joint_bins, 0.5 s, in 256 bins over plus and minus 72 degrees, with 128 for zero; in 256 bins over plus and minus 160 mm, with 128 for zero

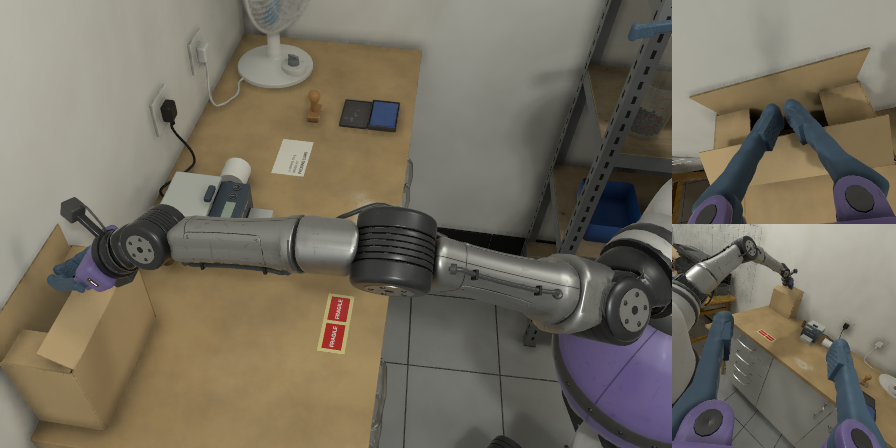R joints 59 37 0 140 -74 69 14, 282 -114 428, 18 98 -7, 98 -18 4, 100. L joints -40 129 -10 49 -46 22 20, 559 842 237, 58 58 -58, 71 -70 0, 3. Torso joints 180. Camera -149 852 965, 56 -40 -72, -58 -81 1

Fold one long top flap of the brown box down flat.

128 128 128 128 128 128 128 255 135 133 111 146 125 114 142 17 128
